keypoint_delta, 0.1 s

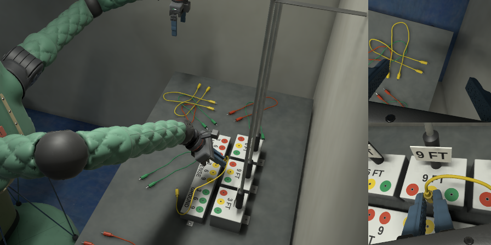R 150 1125 1025, 71 71 2, 3 0 -100, 11. L -9 947 1631, 0 100 0, 30 0 96, 110. Base. Camera 1249, 1 68 74, 100 -1 0

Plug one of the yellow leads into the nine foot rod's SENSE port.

R517512500502498490501498513 L500500500500499499500499499 B500500500
